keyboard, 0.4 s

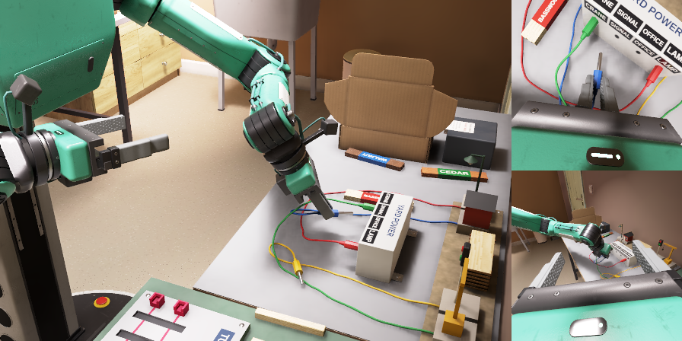R -166 328 696, 77 7 64, 64 -10 -76, 110. L 132 588 899, 53 85 3, 4 1 -100, 12. Camera 645, 0 49 87, 100 1 0

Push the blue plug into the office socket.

L> a1 r2 s14 e15 l2 x12
